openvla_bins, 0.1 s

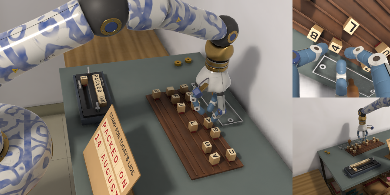R 175 37 1008, -4 79 61, -41 -57 71, 25, tips 0 -34 147, 12 7 147, -12 7 147. Base. Camera 1499, 3 -80 -61

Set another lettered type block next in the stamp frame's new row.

128 130 129 128 128 128 45 128 128 128 128 128 128 128 128 128 128 128 128
